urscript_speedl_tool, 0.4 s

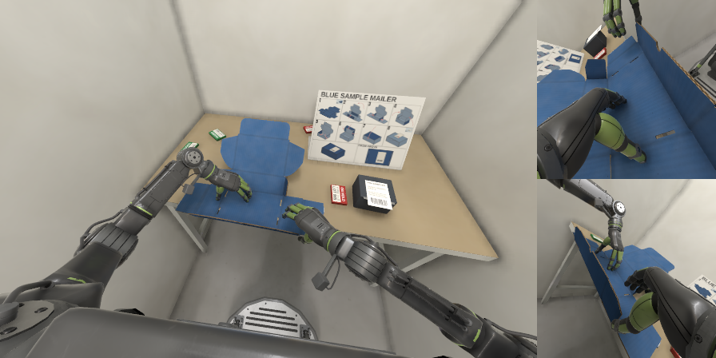R 79 522 259, -30 88 38, -53 -48 70, 70, tips 15 5 125, 21 90 125, 4 89 125, -13 90 122, -28 92 108. L -138 571 403, 3 100 2, -100 2 5, 96, tips 16 13 123, 20 -102 125, 3 -107 124, -13 -105 122, -28 -103 103. Base. Head 7 49. Camera 586, 0 75 66, 100 0 0

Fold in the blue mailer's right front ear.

speedl(in_tool([-0.004, 0.133, 0.048, -0.02, 0.20, -0.39]), a=5) # right
rq_move(68) # right
set_thumb([0.000, 0.000, 0.000]) # right
set_index([0.000, 0.000, 0.000]) # right
set_middle([0.000, 0.000, 0.000]) # right
set_ring([0.000, 0.000, 0.000]) # right
set_little([0.000, 0.000, 0.000]) # right
speedl(in_tool([-0.001, 0.001, 0.001, 0.00, 0.00, 0.00]), a=5) # left
rq_move(22) # left
set_thumb([0.000, 0.011, -0.002]) # left
set_index([0.000, 0.000, 0.000]) # left
set_middle([-0.001, -0.003, -0.002]) # left
set_ring([0.000, 0.000, 0.000]) # left
set_little([0.000, 0.000, 0.000]) # left
set_base([0.000, 0.000, 0.000])
set_head([0.00, 0.00])
